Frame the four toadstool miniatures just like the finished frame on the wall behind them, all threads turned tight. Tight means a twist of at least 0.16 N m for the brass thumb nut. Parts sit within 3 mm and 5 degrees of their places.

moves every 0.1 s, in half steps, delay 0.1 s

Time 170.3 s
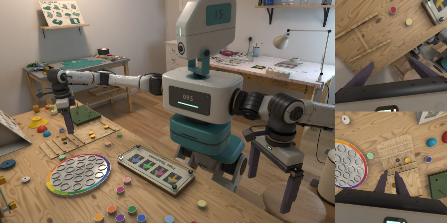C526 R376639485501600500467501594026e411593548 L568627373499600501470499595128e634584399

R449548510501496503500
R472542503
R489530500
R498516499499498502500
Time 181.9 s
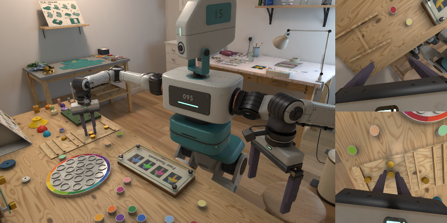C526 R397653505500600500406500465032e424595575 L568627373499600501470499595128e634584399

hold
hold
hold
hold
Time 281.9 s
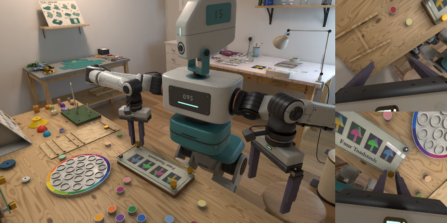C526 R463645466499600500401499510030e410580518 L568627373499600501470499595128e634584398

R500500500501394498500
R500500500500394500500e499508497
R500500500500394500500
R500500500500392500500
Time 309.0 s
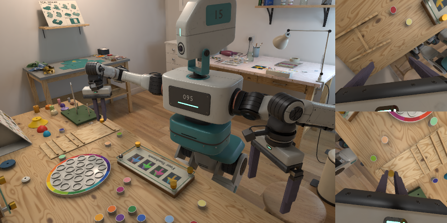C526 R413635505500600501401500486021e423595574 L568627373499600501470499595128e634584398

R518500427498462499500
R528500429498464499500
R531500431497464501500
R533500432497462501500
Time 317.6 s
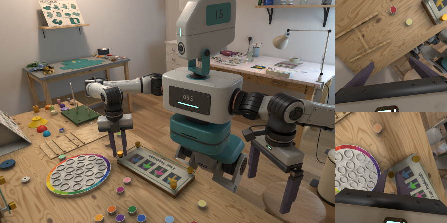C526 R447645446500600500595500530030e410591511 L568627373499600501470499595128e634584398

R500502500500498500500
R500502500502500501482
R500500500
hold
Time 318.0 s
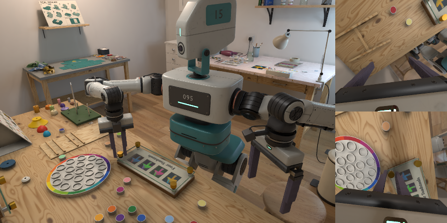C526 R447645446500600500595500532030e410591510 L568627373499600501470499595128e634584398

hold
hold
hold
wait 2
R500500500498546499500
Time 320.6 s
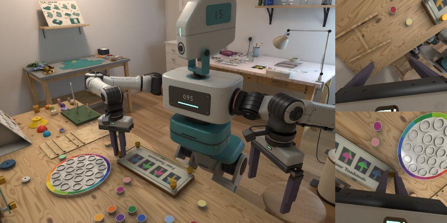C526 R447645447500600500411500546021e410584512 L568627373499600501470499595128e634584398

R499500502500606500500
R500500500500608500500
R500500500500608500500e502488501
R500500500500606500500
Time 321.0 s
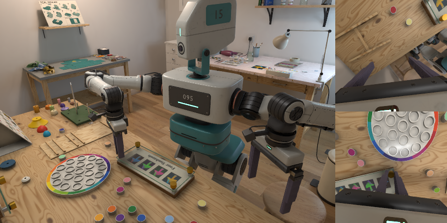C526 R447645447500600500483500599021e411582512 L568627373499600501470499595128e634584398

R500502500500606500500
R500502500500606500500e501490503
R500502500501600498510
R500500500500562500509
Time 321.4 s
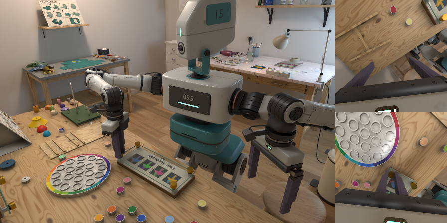C526 R447645447500600500551500586021e411580513 L568627373499600501470499595128e634584398

R500500500500520500500
hold
hold
R498500499500500500500
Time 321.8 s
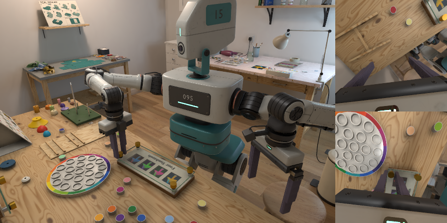C526 R447645447500600500565500576030e411580513 L568627373499600501470499595128e634584398

R498500499500492500500
R500500500500454500500
R500500500500414500500
R499500502500396500500e500504500
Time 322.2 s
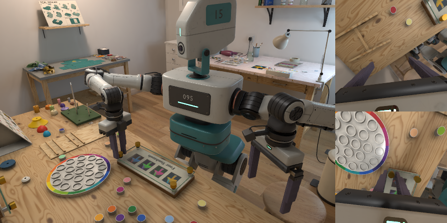C526 R447645446500600500536500593030e411581512 L568627373499600501470499595128e634584398

R500502500500394500500
R500500500500394500500
R500500500500392500500
R500500500500392500500
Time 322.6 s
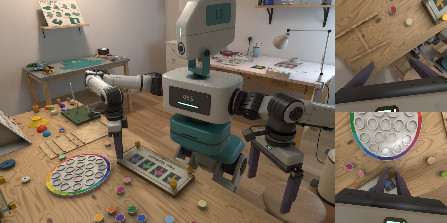C526 R447645447500600500466500594030e411583512 L568627373499600501470499595128e634584398

R500500500500394500500e498506499
R500500500500394500500
R500500500500392500500
R500502500500392500500
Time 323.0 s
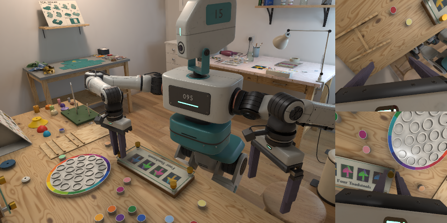C526 R447645447500600500404500529030e410585512 L568627373499600501470499595128e634584398

R500500500500394500500e499504502
R500500500500394500500
R500500500500392500500
R500500500500392500500
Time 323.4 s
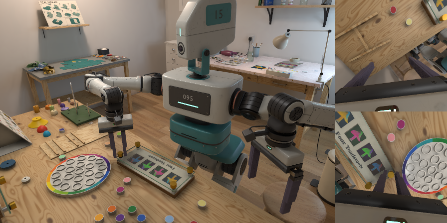C526 R447645447500600500414500450030e410587512 L568627373499600501470499595128e634584398

R500500500500394500500
R500500500500394500500e500502500
R500500500501394498500
R500500500501392498500
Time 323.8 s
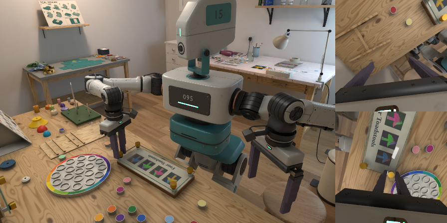C526 R447645447500600500468500405030e410588512 L568627373499600501470499595128e634584398

R500500500500392500500
R500500500499394502500
R502500501500394500500e501500498
R500500500500392500500
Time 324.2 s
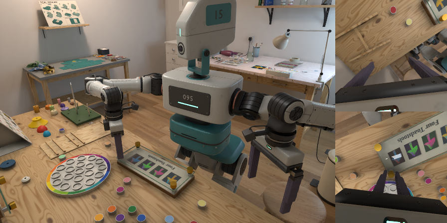C526 R447645447500600500556500417030e410590511 L568627373499600501470499595128e634584398

R500500500500392500500
R500500500500394500500
R500500500500394500500
R500500500499392502500
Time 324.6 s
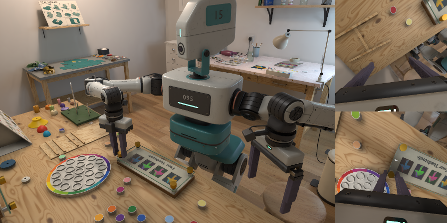C526 R447645447501600500597499475030e410592511 L568627373499600501470499595128e634584398

R500500500499400502500e500498500
R500500500500438500500
hold
hold
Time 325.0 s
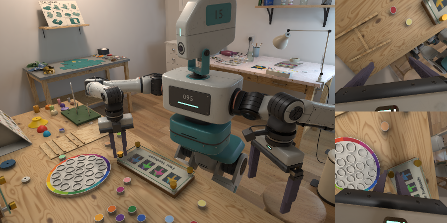C526 R447645447500600500594500533030e410592511 L568627373499600501470499595128e634584398

R500500500500500500482
hold
hold
hold
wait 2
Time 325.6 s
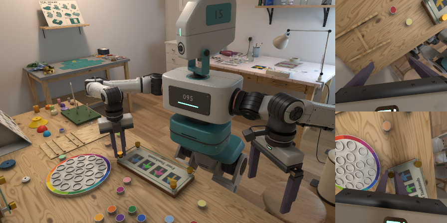C526 R447645447500600500594500533021e410592511 L568627373499600501470499595128e634584398

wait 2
R500500500500546500500
R500500500502592501500
R500500500502606501500
R500500500500606500500
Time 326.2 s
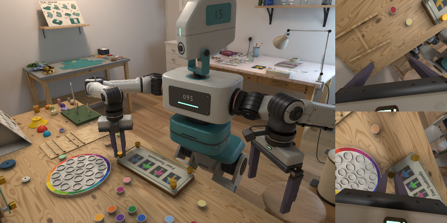C526 R447645447500600500598500479021e410591510 L568627373499600501470499595128e634584398

R500500500500608500500
R498500499500608500500e501486503
R498500499500606500500
R498500499499608502500
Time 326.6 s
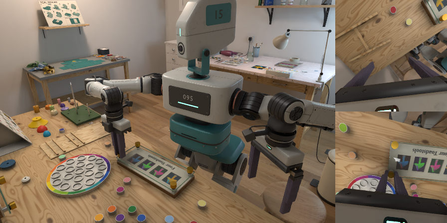C526 R447645447500600500551500414021e410589511 L568627373499600501470499595128e634584398

R498500499499608502500
R498500499500606500500
R498500499500608500500
R497500501500608500500e501486503
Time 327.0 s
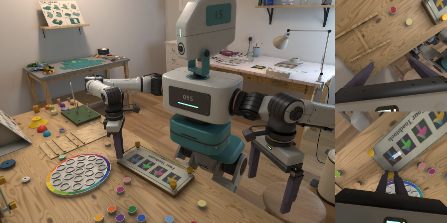C526 R447645446500600500471500404021e410589511 L568627373499600501470499595128e634584398

R499500502500606500500
R499500502500608500500
R499500502500608500500
R499500502500606500500
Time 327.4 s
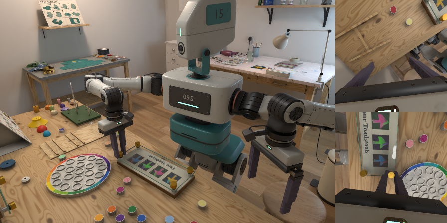C526 R447645446500600500410500456021e410587512 L568627373499600501470499595128e634584398

R499500502502606501500
R499500502502608501500e502486501
R499500502500608500500
R499500502500606500500
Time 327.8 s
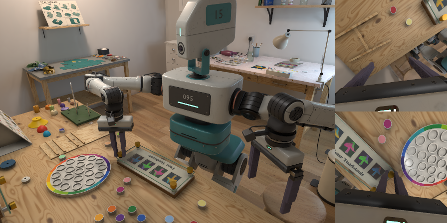C526 R447645446500600500407500536021e410585512 L568627373499600501470499595128e634584398

R499500502500606500500
R499500502500608500500
R500500500500608500500
R500500500500606500500e502486501
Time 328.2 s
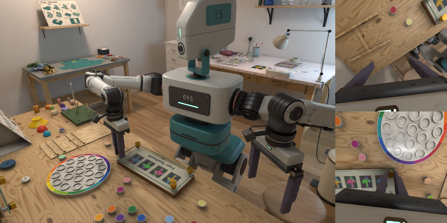C526 R447645446500600500453500589021e411583512 L568627373499600501470499595128e634584398

R500500500500606500500
R500500500500608500500
R500500500500608500500
R500500500500600500510
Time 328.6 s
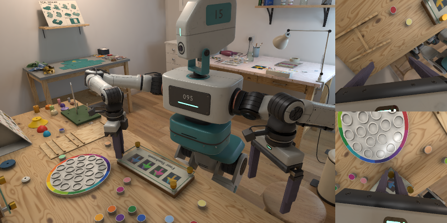C526 R447645447500600500533500594021e411581512 L568627373499600501470499595128e634584398

R500500500500562500508
hold
R500500500500502500500
R500500500500492500500
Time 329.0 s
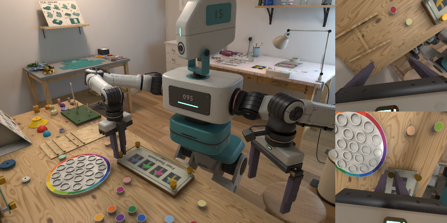C526 R447645447500600500566500575031e411581512 L568627373499600501470499595128e634584398

R500500500500454500500e501500498
R500500500500414500500
R500500500500396500500
R499502502500394500500
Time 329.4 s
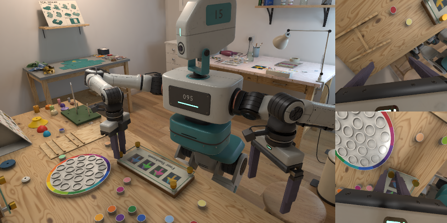C526 R447645446500600500527500596029e411582512 L568627373499600501470499595128e634584398

R500500500500392500500e500502500
R500500500500392500500
R500500500500394500500
R500500500500394500500
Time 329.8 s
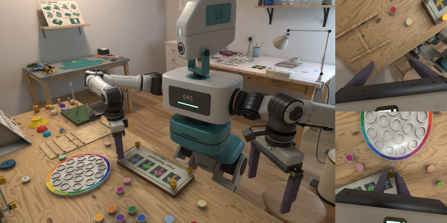C526 R447645447500600500447500585029e411583512 L568627373499600501470499595128e634584398

R500500500500392500500
R500500500500392500500
R500500500500394500500e500502500
R500500500500394500500
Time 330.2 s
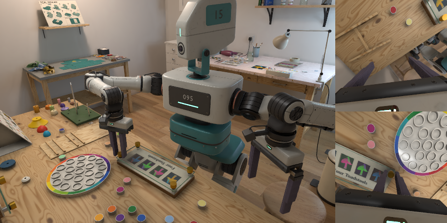C526 R447645447500600500402500519029e410585512 L568627373499600501470499595128e634584398

R500500500500392500500
R500502500500392500500
R500500500500394500500
R500500500500394500500
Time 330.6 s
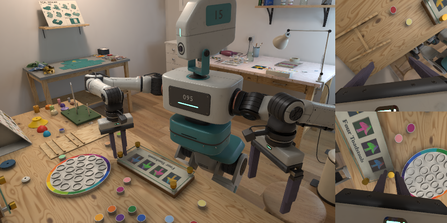C526 R447646447500600500419500441029e410588512 L568627373499600501470499595128e634584398

R500500500500392500500e501500498
R500500500502392501500
R500500500500394500500
R500500500501394498500
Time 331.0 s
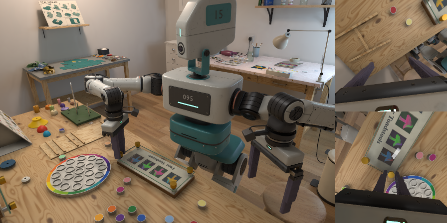C526 R447645447500600500498500400029e410589511 L568627373499600501470499595128e634584398

R500500500500394500500
R500500500500392500500
R500500500500392500500e500500500
R500500500500394500500
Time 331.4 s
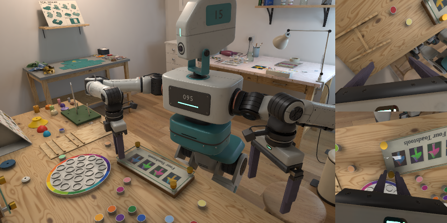C526 R447645447500600500565500424029e410590511 L568627373499600501470499595128e634584398

R500500500499394502500
R500500500500392500500
R500500500502392501500
R500500500500400500500
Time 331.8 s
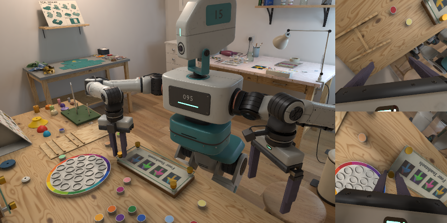C526 R447645447500600500600500496029e410592510 L568627373499600501470499595128e634584398

R500500500500438500500
hold
hold
R500500500500500500483
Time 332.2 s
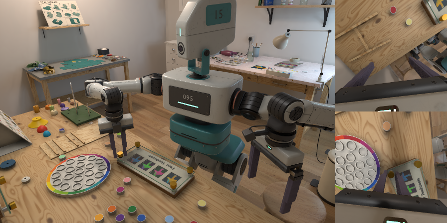C526 R447645447500600500594500533029e410593510 L568627373499600501470499595128e634584398

hold
hold
hold
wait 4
R500500500500546500500e501488503
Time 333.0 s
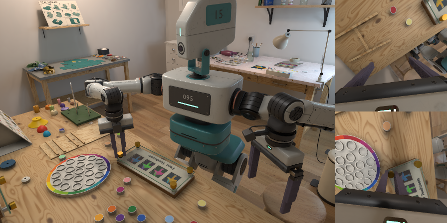C526 R447645447500600500594500533022e410593510 L568627373499600501470499595128e634584398

R500500500500592500500
R500500500499606502500
R500500500499606502500
R500500500500608500500
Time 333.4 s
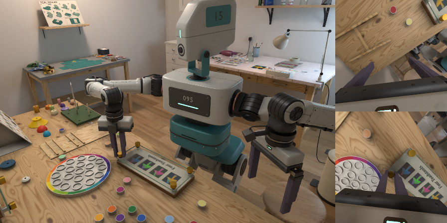C526 R447645447500600500595500469022e410591511 L568627373499600501470499595128e634585398

R500500500500608500500
R500500500500606500500
R500500500500606500500
R500500500500608500500e499490502
